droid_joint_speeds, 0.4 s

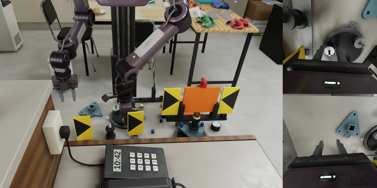R joints -25 -5 9 107 4 -82 -19, 311 -270 111, 0 0 -100, -10 100 0, 44. L joints 57 1 -115 58 -51 -16 -113, 390 -1 39, 0 0 -100, -99 -14 0, 42. Torso joints 931. Base. Camera 1193 -1 764, -81 7 -58, 7 100 3

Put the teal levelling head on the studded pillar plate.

[0.00, 0.00, 0.00, 0.00, 0.00, 0.00, 0.00, 0.60, 0.00, 0.01, 0.00, 0.00, 0.01, 0.00, -0.01, 0.61, 0.000, 0.000, 0.000, 0.000]
